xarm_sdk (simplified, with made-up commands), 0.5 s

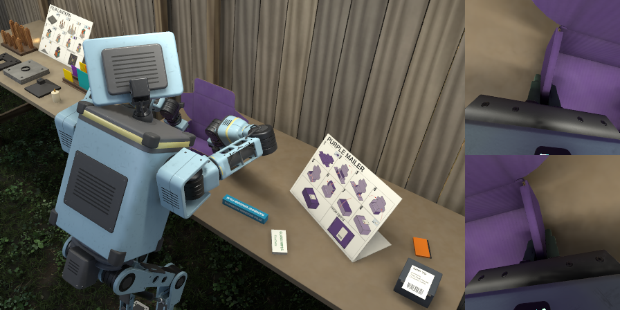R 550 -60 25, 36 0 -93, -1 -100 -1, 13. L 547 189 36, 38 1 -92, 1 -100 0, 9. Base. Camera -785 -965 1324, 66 42 -62, 57 -82 4
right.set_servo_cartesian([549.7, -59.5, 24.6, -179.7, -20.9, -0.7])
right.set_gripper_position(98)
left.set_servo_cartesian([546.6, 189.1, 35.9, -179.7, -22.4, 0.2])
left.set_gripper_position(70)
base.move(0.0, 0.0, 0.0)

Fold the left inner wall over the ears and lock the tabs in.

right.set_servo_cartesian([550.4, -60.1, 16.0, -179.7, -21.5, -0.6])
left.set_servo_cartesian([547.5, 190.0, 13.5, -179.7, -22.1, 0.5])
left.set_gripper_position(53)
base.move(0.0, 0.1, 0.0)
